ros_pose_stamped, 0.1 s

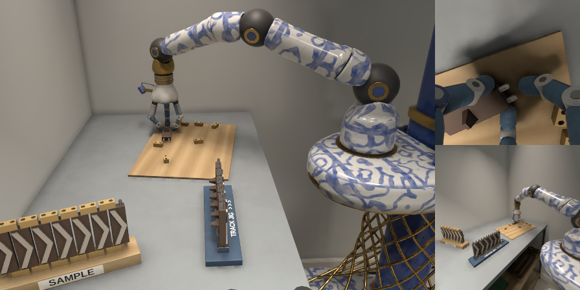R 563 -366 873, 0 0 -100, -94 -35 0, 30, tips 0 -24 146, 19 11 145, -20 13 147. Base. Camera 678 843 1375, -21 -88 -43, -97 24 -1
pose: {position: {x: 0.5629, y: -0.3662, z: 0.8730}, orientation: {x: 0.823, y: -0.568, z: 0.002, w: 0.000}}
gripper: {position: 0.0302}
thumb: {thumb_x: 0.0000, thumb_y: -0.0240, thumb_z: 0.1464}
index: {index_x: 0.0186, index_y: 0.0106, index_z: 0.1453}
middle: {middle_x: -0.0203, middle_y: 0.0126, middle_z: 0.1466}
base: {forward: 0.0000, left: 0.0000, turn_left: 0.000}

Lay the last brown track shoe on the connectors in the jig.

pose: {position: {x: 0.5630, y: -0.3651, z: 0.8817}, orientation: {x: 0.823, y: -0.568, z: -0.003, w: -0.007}}
gripper: {position: 0.0263}
thumb: {thumb_x: 0.0000, thumb_y: -0.0218, thumb_z: 0.1457}
index: {index_x: 0.0191, index_y: 0.0108, index_z: 0.1454}
middle: {middle_x: -0.0185, middle_y: 0.0098, middle_z: 0.1455}
base: {forward: -0.0001, left: 0.0002, turn_left: 0.000}
